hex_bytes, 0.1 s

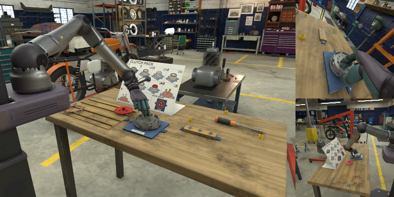R -15 441 983, 20 96 -20, 33 -26 -91, 24, tips 14 25 125, 24 63 125, 6 64 125, -10 41 64, -22 40 58. Base. Camera 489, 0 34 94, 100 0 0

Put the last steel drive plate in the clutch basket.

8058067E8800800800CA580581E7FB800800800800800800800800800800800800800800800
